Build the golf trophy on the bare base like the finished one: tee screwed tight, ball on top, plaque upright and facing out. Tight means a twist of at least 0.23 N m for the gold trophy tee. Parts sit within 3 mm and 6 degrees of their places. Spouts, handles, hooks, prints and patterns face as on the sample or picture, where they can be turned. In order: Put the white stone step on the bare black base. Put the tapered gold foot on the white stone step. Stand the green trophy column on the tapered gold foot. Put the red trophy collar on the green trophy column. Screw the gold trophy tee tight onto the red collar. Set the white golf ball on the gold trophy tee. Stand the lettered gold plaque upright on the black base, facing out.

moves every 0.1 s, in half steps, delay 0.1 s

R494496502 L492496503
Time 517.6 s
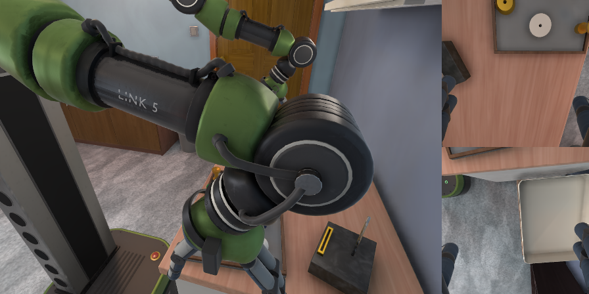C531 R499581291500600500596500472126t500425646i512574647m488574647e439495315 L540581425500600500404500528126t500575645i512426647m488426647e479488433

B500500502
B500499507
B501497515
B501495523
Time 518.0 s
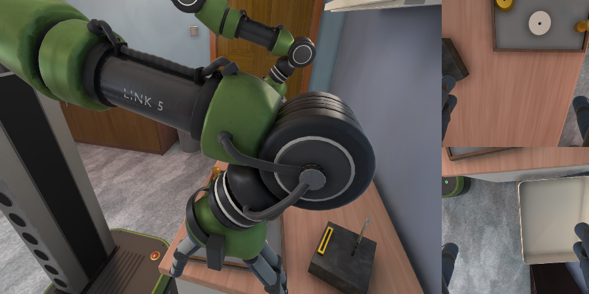C531 R501581293500600500597500474126t500425646i512574647m488574647e441496316 L539581428500600500403500526126t500575645i512426647m488426647e479487435

R496498501 B501494530
B502493536
B502492543
B502490550
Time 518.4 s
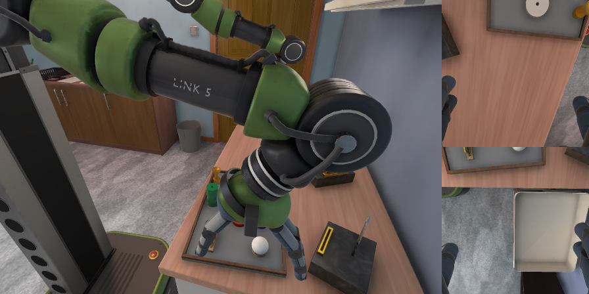C531 R512581305500600500599500485126t500425646i512574647m488574647e450495321 L535581444500600500401500515126t500575645i512426647m488426647e474487444

B503489556
B503488560
B503488565
B504487570
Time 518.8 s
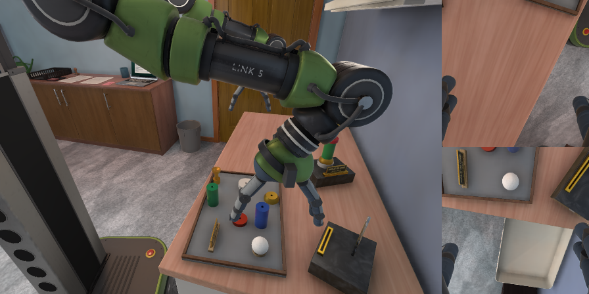C531 R527581328500600500600500503126t500425646i512574647m488574647e463495332 L524582468500600500400500497126t500575645i512426647m488426647e464487458

B504486574
B504485576
B504485579
L492494496 B504485581
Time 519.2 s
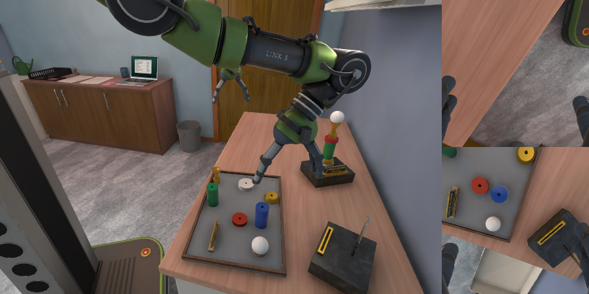C531 R539581361500600500596500527126t500425646i512574647m488574647e476495350 L504582496500600500404500473126t500575645i512426647m488426647e448487472

B504485582
B505484582
B505484582
B504485581
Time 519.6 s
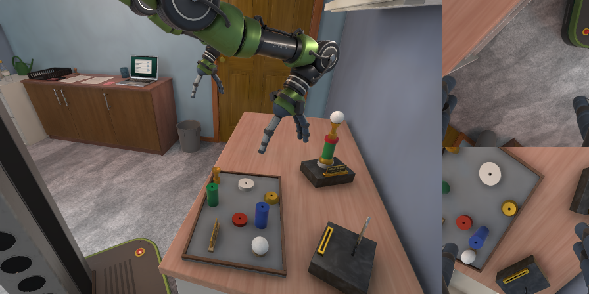C531 R543581398500600500587500550126t500425646i512574647m488574647e485495372 L475581520500600500413500450126t500575645i512426647m488426647e427487482

B504485579
B504485577
B504486574
B504487571
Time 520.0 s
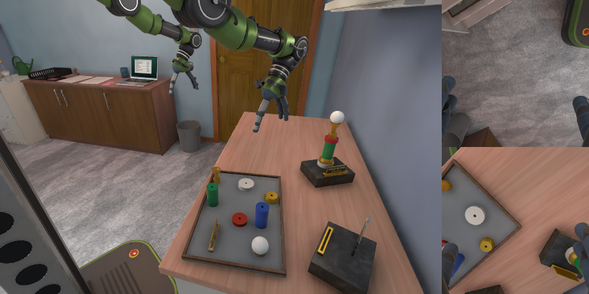C531 R539581433500600500572500569126t500425646i512574647m488574647e488495393 L443581536500600500428500431126t500575645i512426647m488426647e406487488

B503487567
B503488562
B503489556
B502491550
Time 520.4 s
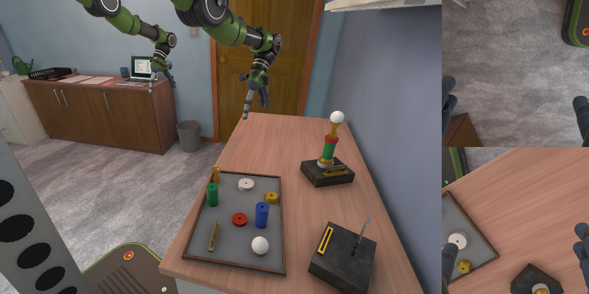C531 R529581460500600500558500582126t500425646i512574647m488574647e487495411 L416581542500600500442500418126t500575645i512426647m488426647e388487488

B502492544
B502493538
B501494531
B501495524
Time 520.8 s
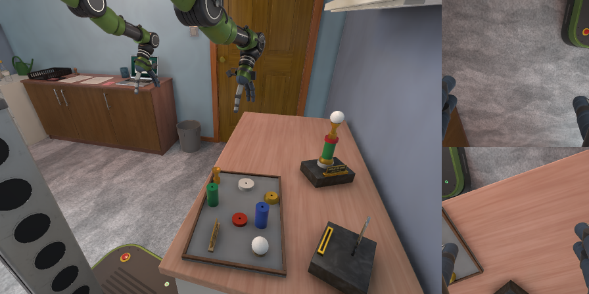C531 R521581476500600500547500588126t500425646i512574647m488574647e485495422 L398582544500600500453500412126t500575645i512426647m488426647e377487486

B501496516
B500498509
hold
hold
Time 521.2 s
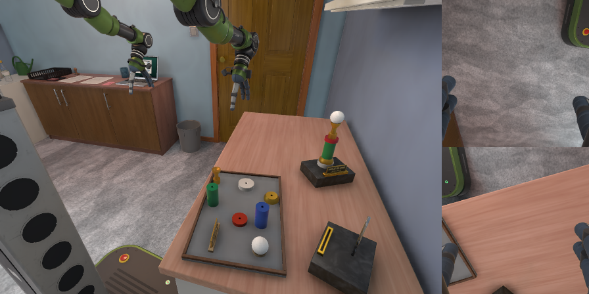C531 R518581479500600500544500590126t500425646i512574647m488574647e484495425 L393581543500600500456500410126t500575645i512426647m488426647e374487485

hold
hold
hold
R498520488502498499500
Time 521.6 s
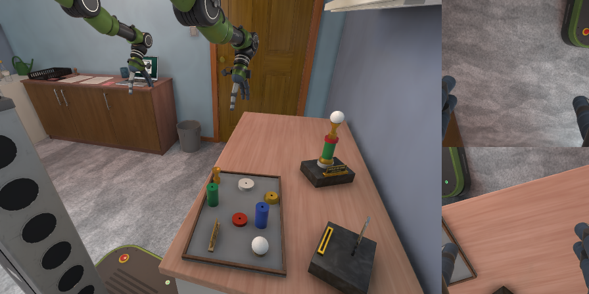C531 R518581479500600500545500590126t500425646i512574647m488574647e484495425 L393581543500600500455500410126t500575645i512426647m488426647e375487486

R498540482504498499500
R497538480511498494500
R497518484520498489500
R496502487525498485500
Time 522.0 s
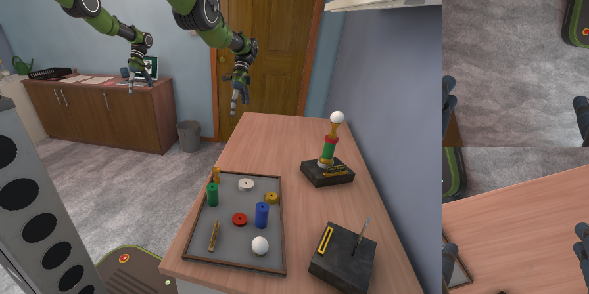C531 R518587477503600505543494590126t500425646i512574647m488574647e481502419 L394582543500600500455500410126t500575645i512426647m488426647e374488485

R496496487524496484500
R496496489524496484500
R498504469522494484500t500508500i500492500m500492500
R500514430516490486500t500512500i500488500m500488500
